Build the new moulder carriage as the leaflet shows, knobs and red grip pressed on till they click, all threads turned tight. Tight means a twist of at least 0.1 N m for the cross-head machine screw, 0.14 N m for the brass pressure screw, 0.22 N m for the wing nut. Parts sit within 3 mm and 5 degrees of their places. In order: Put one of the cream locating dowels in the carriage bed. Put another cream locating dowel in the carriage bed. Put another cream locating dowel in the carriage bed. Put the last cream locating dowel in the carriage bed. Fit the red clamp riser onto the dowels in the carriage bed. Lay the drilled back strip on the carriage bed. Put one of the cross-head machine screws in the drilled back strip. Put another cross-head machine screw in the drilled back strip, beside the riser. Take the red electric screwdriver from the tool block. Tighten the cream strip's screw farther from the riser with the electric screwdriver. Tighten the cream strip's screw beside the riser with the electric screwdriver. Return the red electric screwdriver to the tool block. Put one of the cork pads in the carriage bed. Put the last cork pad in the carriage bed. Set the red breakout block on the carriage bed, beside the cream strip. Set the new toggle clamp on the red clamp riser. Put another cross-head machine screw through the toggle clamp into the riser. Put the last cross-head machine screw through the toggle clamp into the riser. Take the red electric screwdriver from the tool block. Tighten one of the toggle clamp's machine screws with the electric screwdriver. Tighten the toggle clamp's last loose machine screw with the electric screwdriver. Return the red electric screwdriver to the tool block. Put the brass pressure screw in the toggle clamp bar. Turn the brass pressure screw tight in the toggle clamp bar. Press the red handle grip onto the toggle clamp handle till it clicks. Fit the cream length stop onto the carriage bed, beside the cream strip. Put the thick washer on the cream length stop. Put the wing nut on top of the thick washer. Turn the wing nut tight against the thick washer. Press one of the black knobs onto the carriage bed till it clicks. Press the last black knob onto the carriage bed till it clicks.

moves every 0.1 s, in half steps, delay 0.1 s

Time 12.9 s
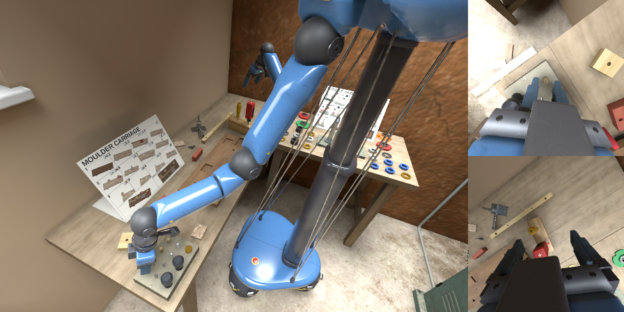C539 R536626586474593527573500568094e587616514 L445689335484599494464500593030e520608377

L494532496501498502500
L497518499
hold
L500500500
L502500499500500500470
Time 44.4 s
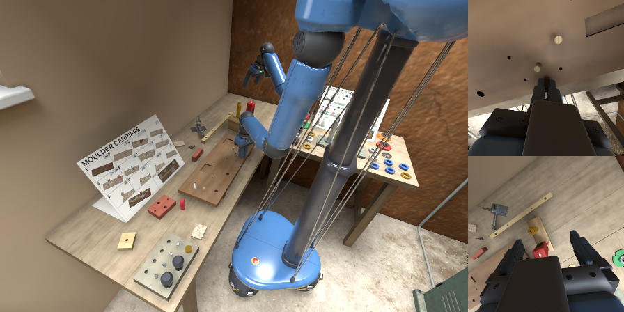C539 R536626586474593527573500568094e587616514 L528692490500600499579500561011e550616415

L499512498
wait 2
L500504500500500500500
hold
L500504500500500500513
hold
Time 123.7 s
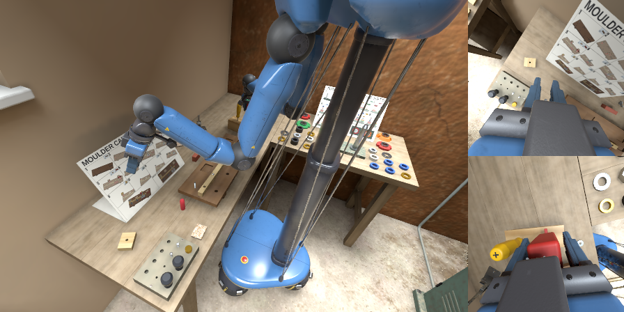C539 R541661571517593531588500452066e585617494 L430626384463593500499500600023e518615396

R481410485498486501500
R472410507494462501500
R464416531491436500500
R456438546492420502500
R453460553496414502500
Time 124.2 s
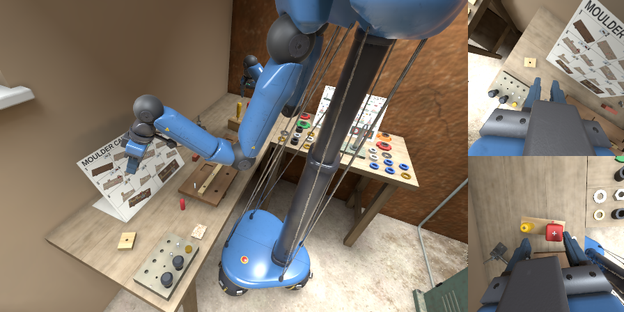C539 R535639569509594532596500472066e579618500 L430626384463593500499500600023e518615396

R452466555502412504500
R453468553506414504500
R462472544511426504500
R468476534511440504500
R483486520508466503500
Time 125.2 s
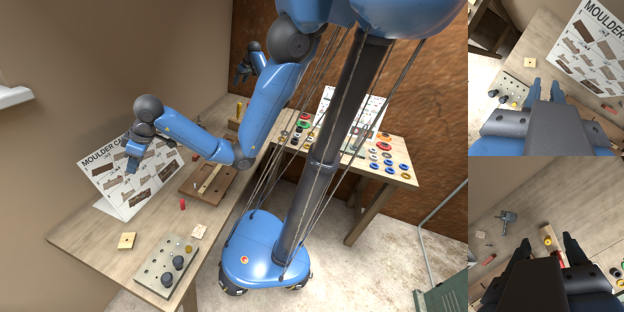C539 R519626587475593528574500568066e570616515 L430626384462593500499500600023e518615396

R500534500e500536500 L500534500e500536500
R500546500e502544499 L500546500e503544501
R500548500e503542496 L500548500e504542500
R500546500e501542497 L500546500e503542501
R500536500e499540503 L500536500e497540499
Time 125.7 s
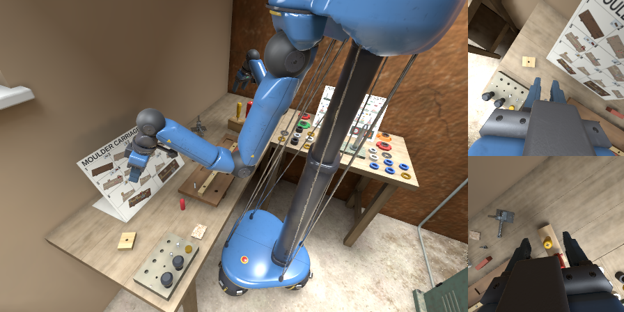C539 R519637587475593528574500568066e571624514 L430637384463593500499500600023e519624396

R500520500e496532506 L502520499e493532499
hold
hold
hold
hold
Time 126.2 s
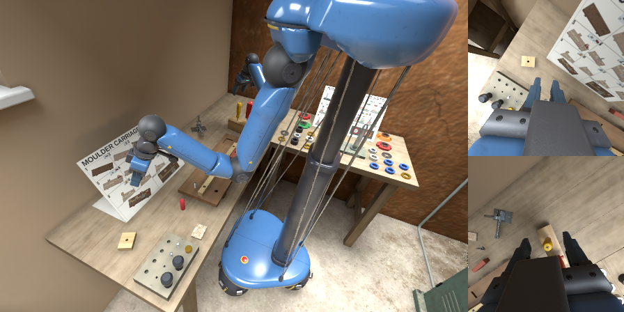C539 R519641587475593528574500568066e570631515 L430641384463593500499500600023e518630396

R502500499 L500500500
L509510500504486496540
L526526498513460489540
L542542495517438485540
L553550494521424483540
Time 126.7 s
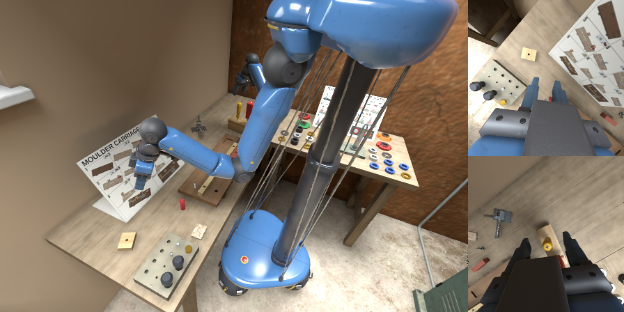C539 R519641587475593528574500568066e570631515 L434645384468595498478494597037e519631396

L555552495520418481537
L555552493515416481500
L555552493511414481500
L555552493509414482500
L555552493504414482500
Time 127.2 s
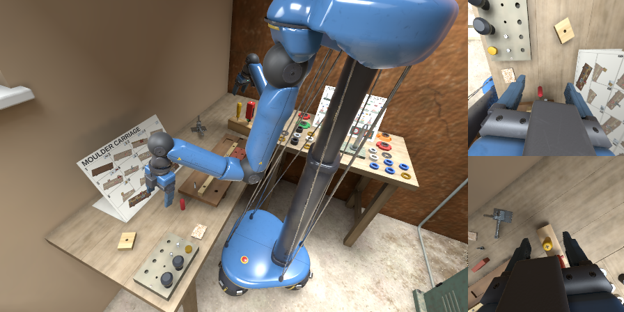C539 R519641587475593528574500568066e570631515 L449660382488599495414492550081e528632397

L557554494500412482500
L555552495496414484500
L555550495495414485500
L555550493491414487500
L555550493487414487500
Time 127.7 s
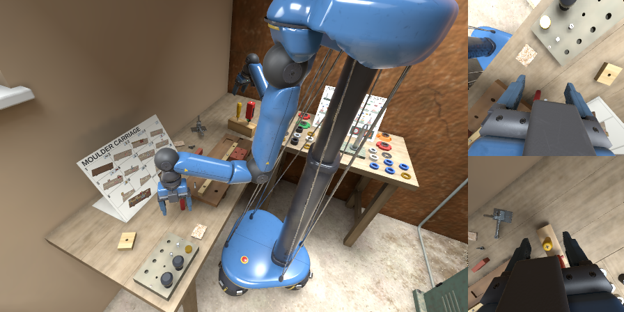C539 R519641587475593528574500568066e570631515 L465675380510599492405507469081e535633399

L553550494482414487500
L555550495479416486500
L551546495479424488500
L540538496479436490500
L528524497486458494500
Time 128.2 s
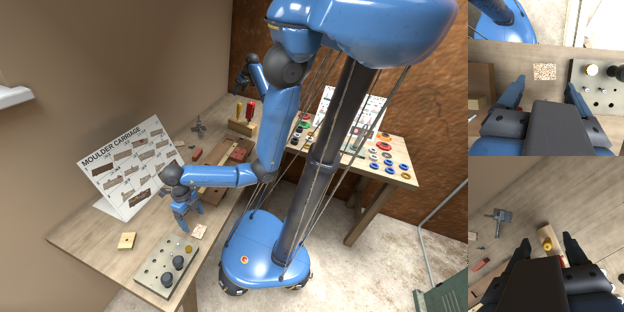C539 R519641587475593528574500568066e570631515 L479688379529595490456504410081e540633400

L513510498492482497500
hold
hold
hold
hold
L505520497
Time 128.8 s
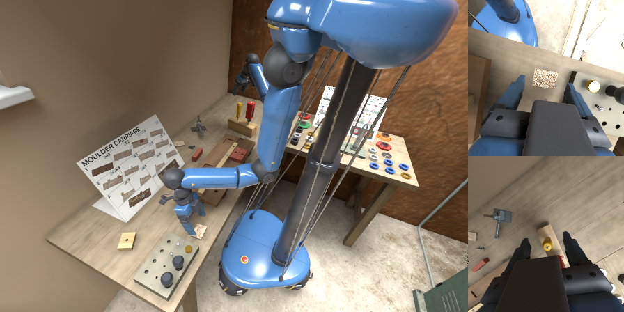C539 R519641587475593528574500568066e570631515 L482691378533594489468500405081e541633400

L513540496
L518546496
L515542495501502502500
L510526497
hold
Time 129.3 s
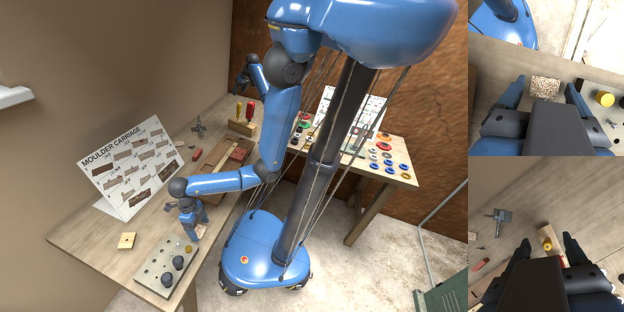C539 R519641587475593528574500568066e570631515 L485701377532594489468500405081e543633400

hold
L500498500500500500460
L500500500500500500460
L499500498500500500460
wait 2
L500500500500500500460
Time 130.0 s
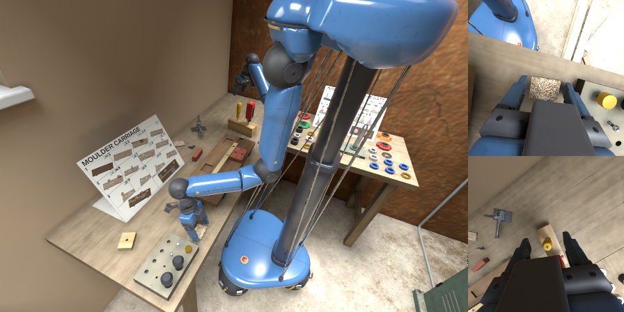C539 R519641587475593528574500568066e570631515 L485701377532594489468500405067e543633400

L500500500500500500490
L500500500500500500490
L500500500500500500490
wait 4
L497474513505510502500
L493450526511524504500
L487446549518550504500
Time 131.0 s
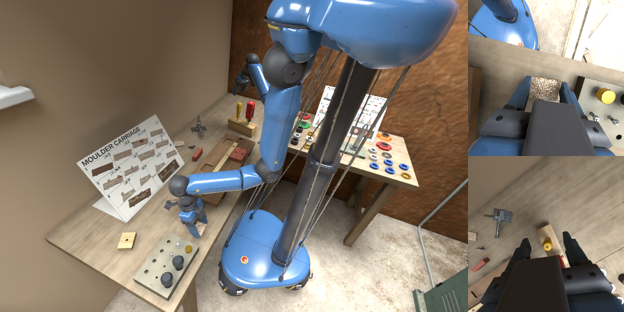C539 R519641587475593528574500568066e570631515 L485697379530595490462502408059e544633400

L479452571526572507500
L478456580527582509500
L477456583525582510500
L476456581523584511500
L476458581521586512500
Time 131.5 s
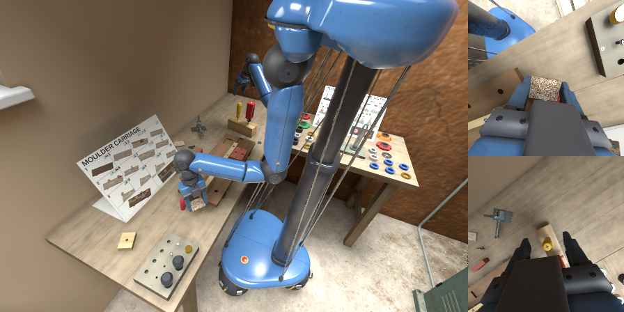C539 R519641587475593528574500568066e570631515 L479684399516598494411512456059e549632399

L478460582518586513500
L481462583514586515500
L486472583513586516500
L490484583511586517500
L499498583506584517500
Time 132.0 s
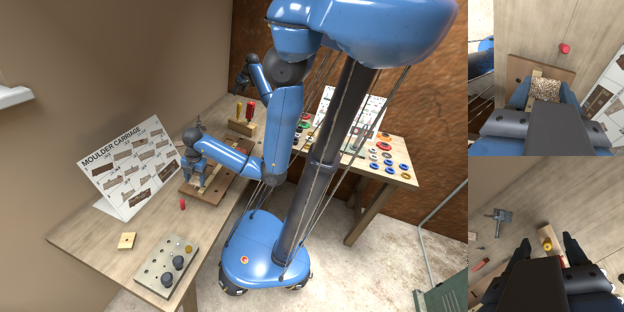C539 R519641587475593528574500568066e570631515 L474674422500600500407500538059e548632396

L505510582503586519500
L510518582500586522500
L512522583498584523500
L513522585494584523500
L513522585491586522500
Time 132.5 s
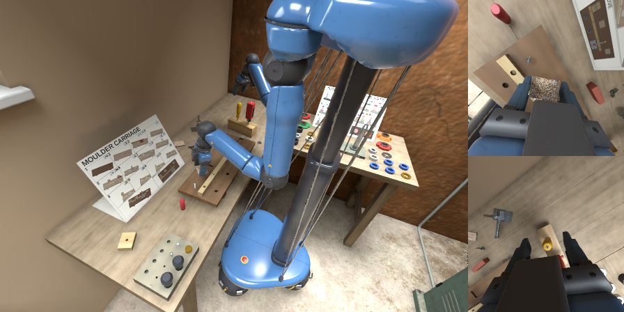C539 R519641587475593528574500568066e570631515 L476678444483598506465488593059e548632392

L512522583487584524500
L511524580487580524500
L511532562489560519500
L506534539493538513500
L503522519496518506500
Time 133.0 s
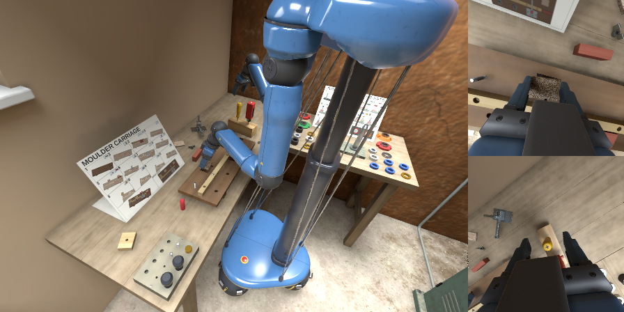C539 R519641587475593528574500568066e570631515 L479686464469595512533499594059e544632392

hold
hold
hold
hold
L501510497500502500500
L502520495
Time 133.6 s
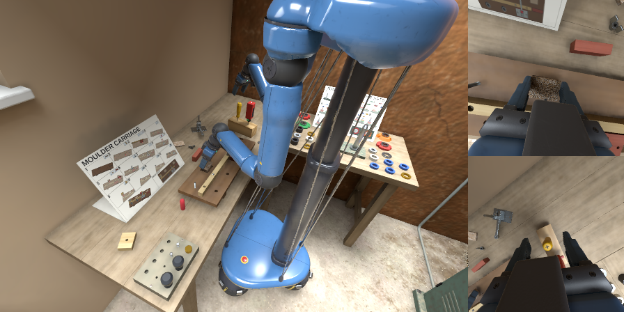C539 R519641587475593528574500568066e570631515 L479688466468594513538500593059e543632393

L503524496
L502522499
L500514500
hold
L499502498500500500500
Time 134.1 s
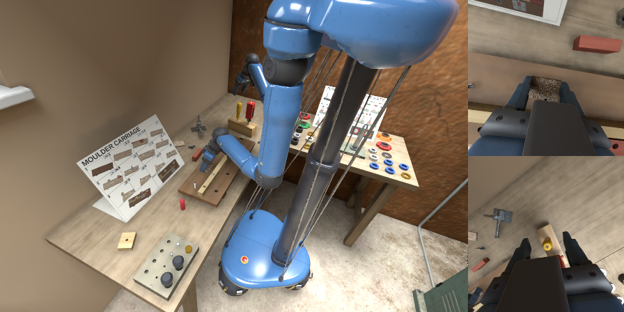C539 R519641587475593528574500568066e570631515 L480693465469594513539500592059e544632392

hold
L499502498500500500513
hold
hold
hold
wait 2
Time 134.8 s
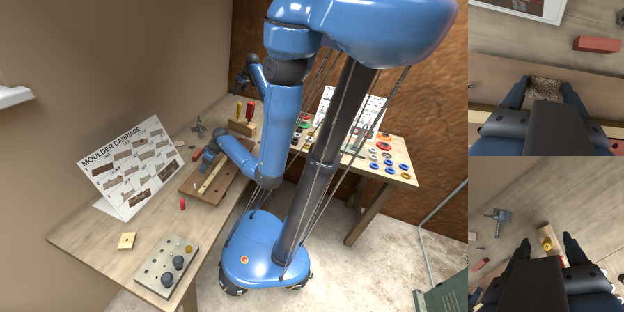C539 R519641587475593528574500568066e570631515 L480693465469594513539500592072e544632392

hold
hold
R471516479499488498500 L500492500
R440536456497476495500 L496480493
R421546441497468495500 L477464462500494500500
R414550436497464495500 L455452428500490500500
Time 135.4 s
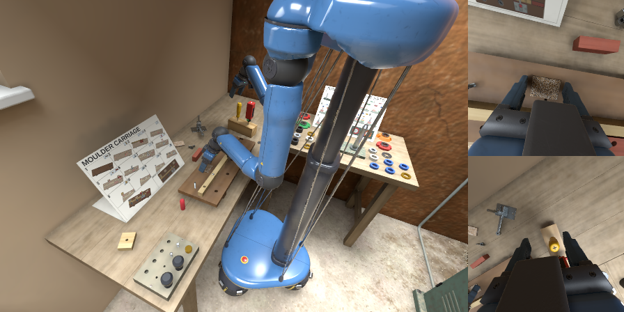C539 R513645582474593524567499574066e569631513 L479691464469594513539500592072e544632392

R412552432497462495500 L446444409498488501500
R412552432498462496500 L441442404498486501500
R413552434499464498500 L441442404499484503500
R412552435497462499500 L441442404499484503500
R411552433497462499500 L441442404498486501500
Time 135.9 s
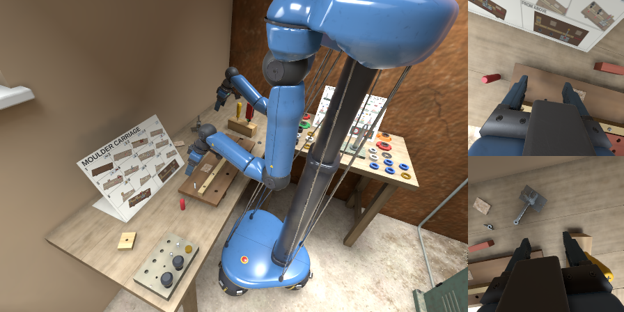C539 R488660564472595514538498593066e565630511 L465676441467594510528500596072e550632392

R411552433497462499500 L440440402498486501500
R411552433498462501500 L440440402499486503500
R411550433497462504500 L440442402499486503500
R411550433497462504500 L440440402498484501500
R411550433497462504500 L440440402498484501500
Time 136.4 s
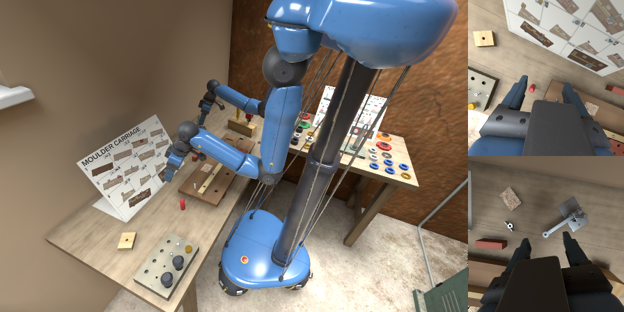C539 R463675545470596501502500600066e553627511 L449659414465593506515500599072e543633399

R411550433498462505500 L440440402499486503500
R414548436499464507500 L442442406499486503500
R425542444499470507500 L450450418499488503500
R443532457500476504500 L461460435498490501500
R471516477499486503500 L479476463
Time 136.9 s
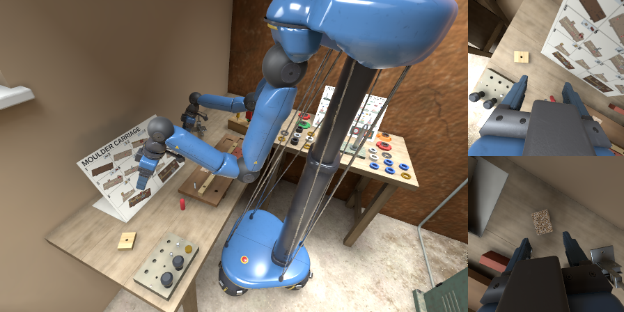C539 R440689527469594489468500595066e534619512 L433644389463593501502500600072e523631397

R490502494 L495490489
hold
hold
hold
hold
